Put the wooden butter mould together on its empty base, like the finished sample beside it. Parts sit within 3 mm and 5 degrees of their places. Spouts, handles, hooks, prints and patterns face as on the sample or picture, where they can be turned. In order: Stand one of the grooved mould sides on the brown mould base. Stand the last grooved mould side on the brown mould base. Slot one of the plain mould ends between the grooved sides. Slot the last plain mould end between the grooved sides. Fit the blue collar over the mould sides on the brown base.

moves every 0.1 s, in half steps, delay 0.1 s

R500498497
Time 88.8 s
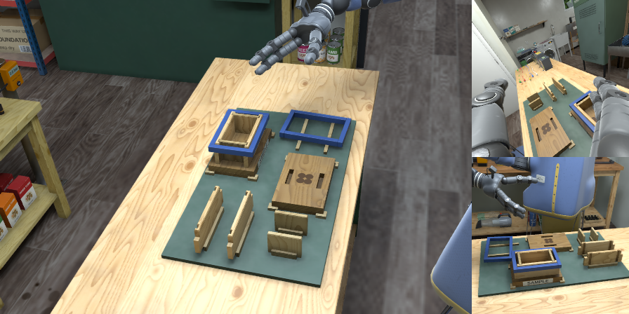C539 R518671554441523422433540563152t500408677i515590678m485590678e684635624

B497504500
B490514500
B482526500
B474536500
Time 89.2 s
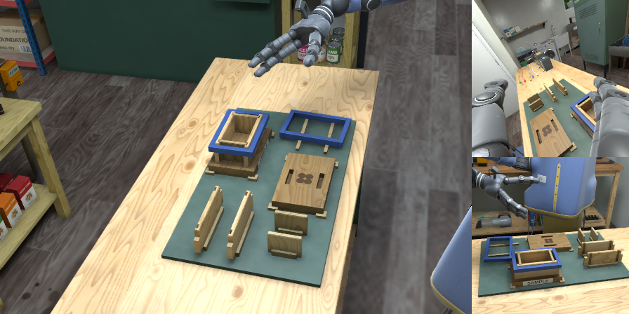C539 R516671548441522422433540562152t500408677i515590678m485590678e681634617

B469542500
B468544500
B470541500
B475534500
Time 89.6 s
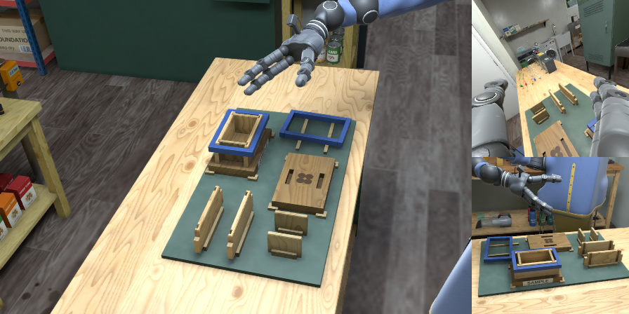C539 R509671524441523422433539563152t500408677i515590678m485590678e675635595

B483524500
B493511500
hold
hold
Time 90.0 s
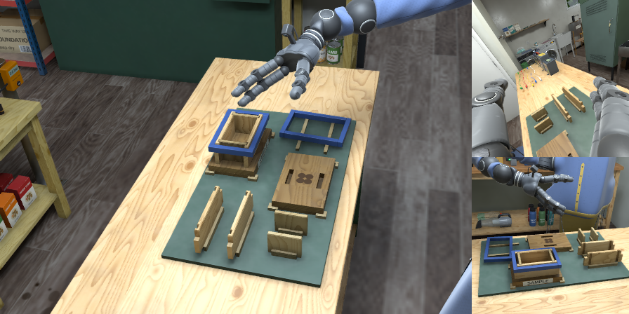C539 R507671518441523422433540563152t500408677i515590678m485590678e673635588

hold
hold
hold
hold
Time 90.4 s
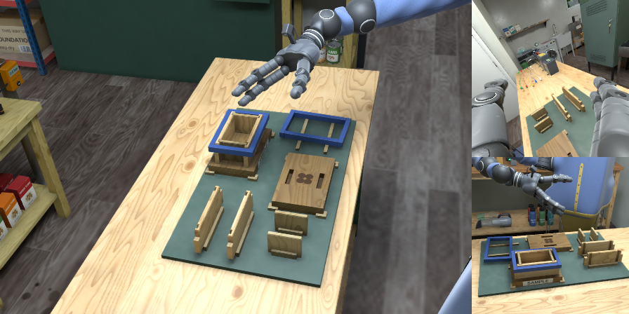C539 R507671518441523422433540562152t500408677i515590678m485590678e673635588

hold
hold
hold
R490508487504506498500t500503500i500497500m500497500
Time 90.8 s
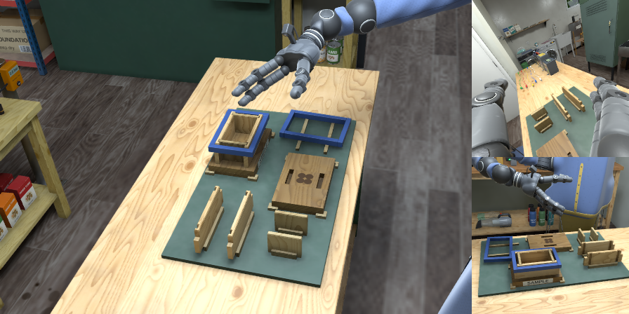C539 R507671518441523422433540562152t500408677i515590678m485590678e673635588

R480518477509512494500t500512500i500489500m500489500
R475520469514524488500i500488500m500488500
R477520468520538483500t500510499i500489499m500489499
R477520468525548476500t500508499i500490499m500490499
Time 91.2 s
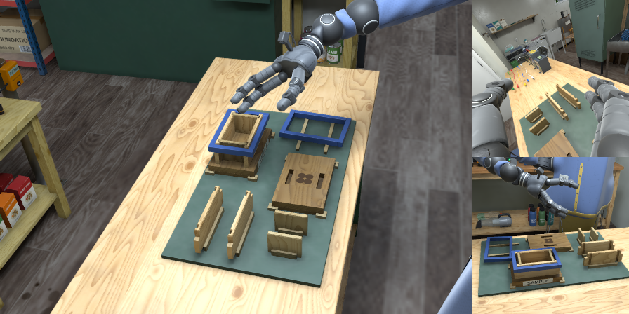C539 R502676513431535436448538577134t500421677i515577678m485577678e671625585

R475520466527554470500t500507500i500489500m500489500e468378439
R472522467523556465500t500506500i500488500m500488500e440364420
R471522466520556463500t500506500i500488500m500488500e416376415
R471520469517554463500t500507500i500488500m500488500e401394412
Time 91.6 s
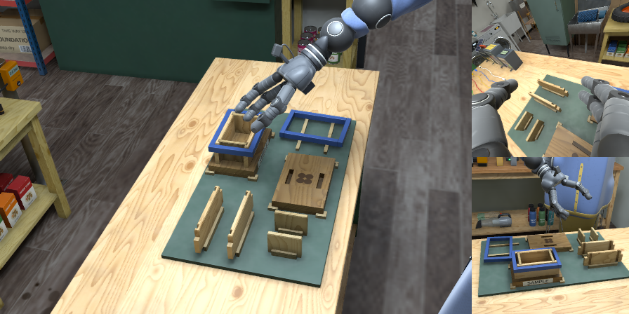C539 R497681509424557468486533593114t500428677i515565678m485565678e664605574

R473518472512550464500t500508500i500488500m500488500e391424419
R475518474507550463500t500509500i500488500m500488500e382440417
R473518472505550464500t500509500i500488500m500488500e378440402
R470520470500550463500t500509500i500488500m500488500e375444390
